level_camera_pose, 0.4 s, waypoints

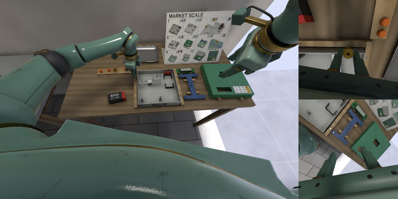R 273 257 256, 6 94 33, 50 -32 80, 62. L -92 478 423, -1 100 1, 14 -1 99, 27. Base. Camera 566, 0 90 45, 100 0 0
R568564314506594533550468580062 L477620356499600501514499599027 B500500500

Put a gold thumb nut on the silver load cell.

L486618348500600501520499598018
